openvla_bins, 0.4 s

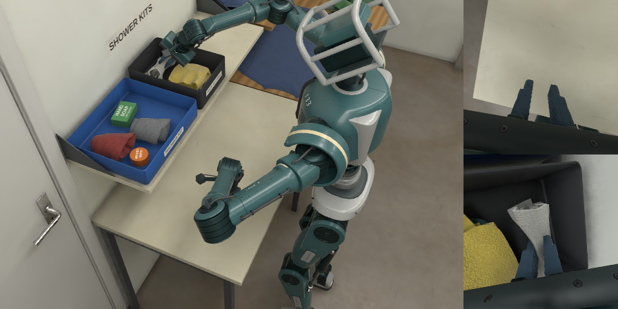R -234 -319 1676, -57 32 76, -72 -65 -26, 10. L -30 170 1606, -11 62 78, 34 -71 61, 24. Base. Camera 2255, -1 -65 -76

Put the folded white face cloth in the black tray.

130 132 131 121 139 118 20 128 128 128 128 128 128 56 128 128 128
